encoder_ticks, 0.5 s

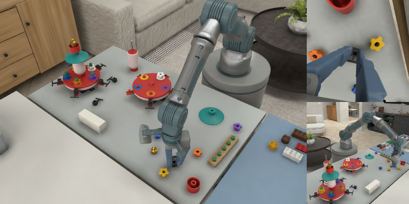R joints -8 47 78 0 53 143, 702 94 767, 1 0 -100, 71 -71 0, 17. Torso joints 35. Base. Camera 1216 465 1640, -56 -49 -67, -64 77 -3
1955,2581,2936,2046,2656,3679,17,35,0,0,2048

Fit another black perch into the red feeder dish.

1975,2539,2968,2047,2666,3591,0,35,0,0,2048
